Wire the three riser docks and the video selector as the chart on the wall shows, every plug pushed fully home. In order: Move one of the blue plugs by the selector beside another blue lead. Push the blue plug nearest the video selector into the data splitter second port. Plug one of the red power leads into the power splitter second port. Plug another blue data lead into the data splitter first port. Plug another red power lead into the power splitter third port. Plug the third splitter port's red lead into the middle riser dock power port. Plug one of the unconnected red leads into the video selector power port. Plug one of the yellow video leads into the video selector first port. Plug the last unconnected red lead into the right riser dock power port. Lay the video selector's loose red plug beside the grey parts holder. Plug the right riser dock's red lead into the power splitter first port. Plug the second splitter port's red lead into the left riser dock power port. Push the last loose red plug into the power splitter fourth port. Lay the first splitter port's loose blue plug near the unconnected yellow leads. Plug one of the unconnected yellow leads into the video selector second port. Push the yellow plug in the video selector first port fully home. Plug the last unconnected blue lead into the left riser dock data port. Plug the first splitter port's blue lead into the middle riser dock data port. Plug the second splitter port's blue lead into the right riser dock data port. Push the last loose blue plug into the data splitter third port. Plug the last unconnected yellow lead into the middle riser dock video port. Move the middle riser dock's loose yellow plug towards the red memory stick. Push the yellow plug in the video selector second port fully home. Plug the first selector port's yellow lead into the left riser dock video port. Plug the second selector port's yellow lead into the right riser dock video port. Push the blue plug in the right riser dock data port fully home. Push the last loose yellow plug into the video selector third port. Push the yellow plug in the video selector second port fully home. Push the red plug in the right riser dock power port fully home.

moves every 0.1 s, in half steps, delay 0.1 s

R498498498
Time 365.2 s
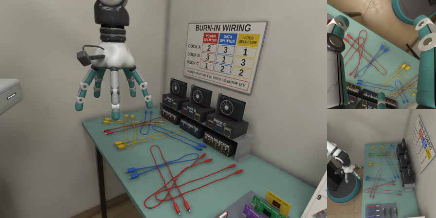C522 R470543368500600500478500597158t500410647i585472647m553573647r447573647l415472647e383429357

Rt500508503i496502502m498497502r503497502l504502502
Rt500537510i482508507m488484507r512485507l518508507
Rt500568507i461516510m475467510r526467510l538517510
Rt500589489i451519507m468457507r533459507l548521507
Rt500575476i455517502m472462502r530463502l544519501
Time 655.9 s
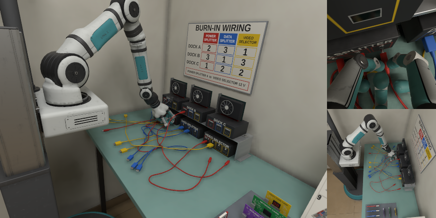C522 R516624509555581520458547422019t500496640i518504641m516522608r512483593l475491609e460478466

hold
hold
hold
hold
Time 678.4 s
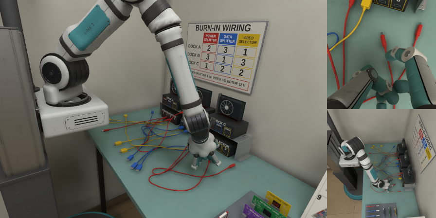C522 R549614409532582547508547412039t500528600i523492646m516522608r484522608l477493646e482472392

hold
R496498500
hold
Rt500496517i498501490l502500489
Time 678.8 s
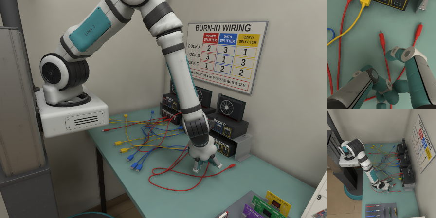C522 R549615409533582547509547412039t500528600i523492646m516522608r484522608l477493646e482473392

Rt500479541i501500466l499499466
Rt500476539i503499465l497499465
Rt500481523i505498477l494498480
Rt500491507l496499492
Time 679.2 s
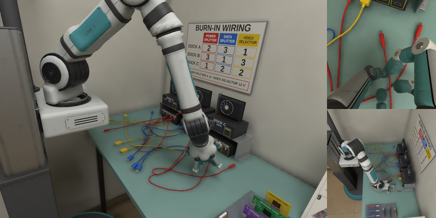C522 R549615409533582547509547412024t500506642i523492611m516522608r484522608l477492611e482473392

Rt500494504i503499497l497499497
hold
Rl499500499
hold
Rt500497499i492503503
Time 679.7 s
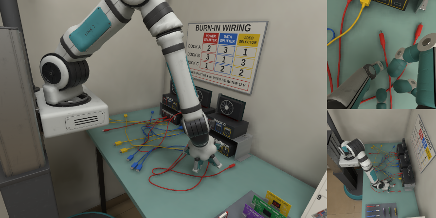C522 R549615409533582547509547412020t500500646i526491608m516522608r484522608l474492609e482473392

Rt500483505
Rt500482505i492503503
Rt500482504i492503502
Rt500482502i492503502
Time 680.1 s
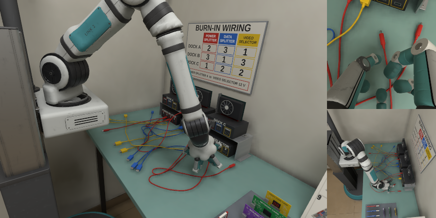C522 R549615409533582547509547412032t500482651i517495612m516522608r484522608l474492609e482473392

Rt500482501i493502502
Rt500485500i496501504
Rt500494498i499500505
Rt500501497i501500506
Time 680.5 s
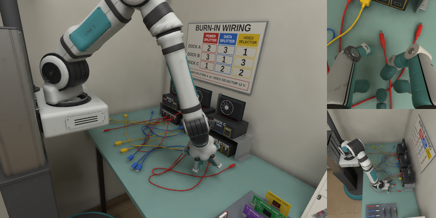C522 R549615409533582547509547412044t500464651i511497617m516522608r484522608l474492609e482473392

Rt500505496i501500506
Rt500507496i502499506
Rt500505497i502499506
Ri502499506
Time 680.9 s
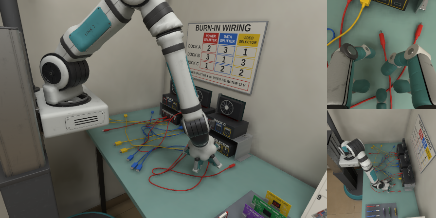C522 R549615409533582547509547412040t500471646i513496625m516522608r484522608l474492609e482473392

Ri503499506r505493503
Rt500499500i503499506
Ri503499506r505493502
Ri503499506r505493502
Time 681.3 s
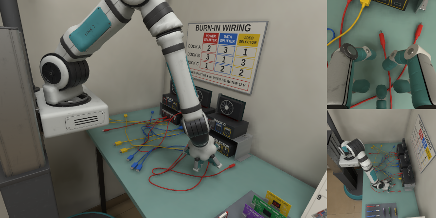C522 R549615409533582547509547412034t500471646i516495633m516522608r489515611l474492609e482473392

Ri504499506r505493502
Ri504499506r505493501
Ri505498505r505493501
Ri505498505r505493500
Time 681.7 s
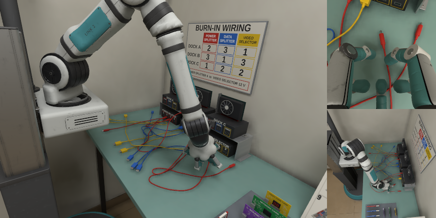C522 R549615409533582547509547412028t500471646i522493640m516522608r495507614l474492609e482473392

Ri505498505r505493500
Ri505498505r505493500
Ri504499503r506493497
Rr506492495
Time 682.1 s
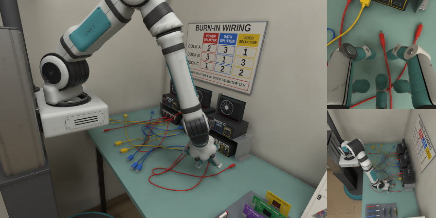C522 R549615409533582547509547412023t500471646i528491646m516522608r501499614l474492609e482473392

Rr506492493
Rr505493492
Rr505493490
Rr505493490
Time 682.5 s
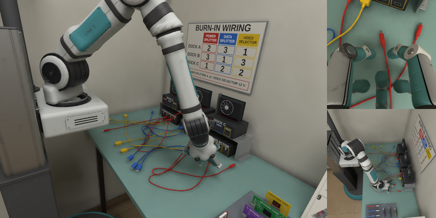C522 R549615409533582547509547412030t500471646i529491646m516522608r507490605l474492609e482473392

Rr504494490
Rr503495492
hold
hold
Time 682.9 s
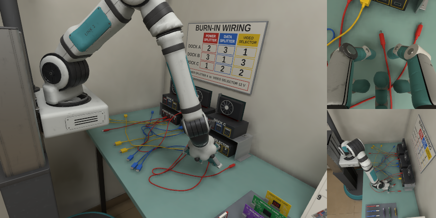C522 R549615409533582547509547412035t500471646i529491646m516522608r512484595l474492609e482473392

hold
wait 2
R513514513500488500500t500501500
R528528526500478500500
R533536532500476500500
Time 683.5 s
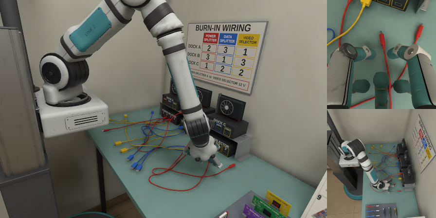C522 R551617411530582549515547413035t500471646i529491646m516522608r512483594l474492609e486477392

R528536530500478500500
R516532519500486500500
R504526506
R498516500
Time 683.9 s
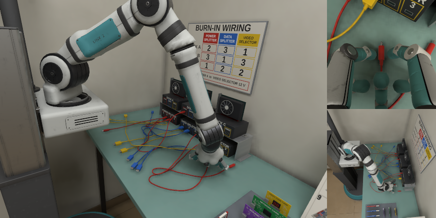C522 R556625416523582552526547415035t500472646i529491646m516522608r512483594l474492609e492485393

R496510500
R498504500
hold
hold
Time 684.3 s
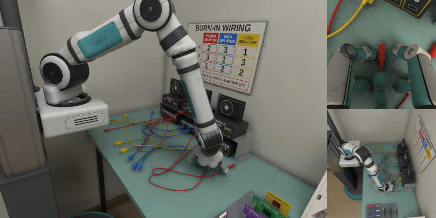C522 R556627416524582552526547415035t500472646i529491646m516522608r512483594l474492609e493486393

hold
Rt500508504i493502501
Rt500517497i486504495
Rt500520493i484505493
R498500498t500527485i485505492
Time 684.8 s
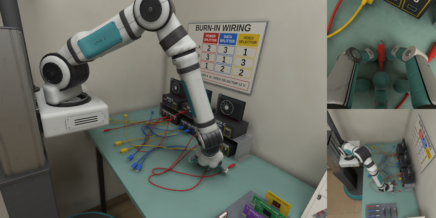C522 R556626416524582553526547415030t500480647i520493644m516522608r512483594l474492609e493486393

Rt500523486i485504491
Rt500519488i484500491
Rt500513491i485495492
Rt500511493i485493493
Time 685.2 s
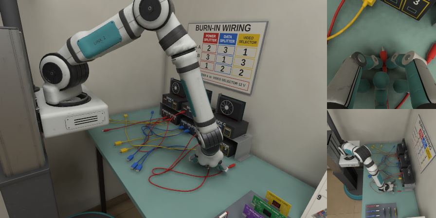C522 R556626416524582553526547416022t500491642i517502641m516522608r512483594l474492609e493486393

hold
Ri485493492
hold
Ri485494492
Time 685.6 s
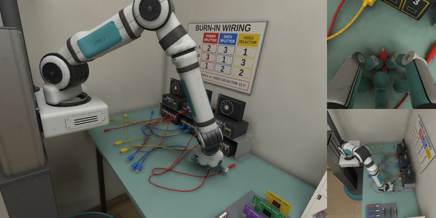C522 R556626416524582553526547416022t500491642i517502641m516522608r512483594l474492609e493486393

hold
R498496496
R498484496
R498464498
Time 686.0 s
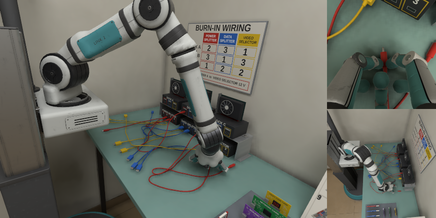C522 R556625416524582552526547415021t500493642i517504641m516522608r512483594l474492609e492485393

R498454500
R498468500
R496488502
hold
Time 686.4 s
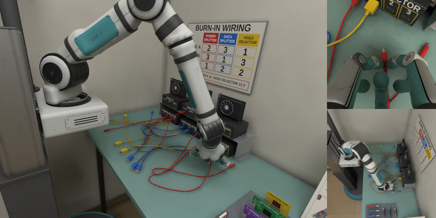C522 R556619416524582552526547415021t500493642i517504641m516522608r512483594l474492609e489480394

hold
R501492486500510500500
R501486468500522500500
R504486450500536498500
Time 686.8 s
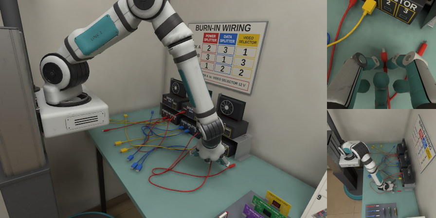C522 R556617413528582550519547414021t500493642i517504641m516522608r512483594l474492609e488479393

R505492437500546498500
R507496433500550500500
R509498433500552500500
R509502435498552500500
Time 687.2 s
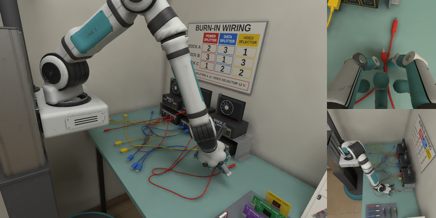C522 R559616398544582537486547413021t500493641i517504641m516522608r512483594l474492609e484476389

R509508437498550500500
R506524449500542500500
R505538461500532500500
R502538478498518500500
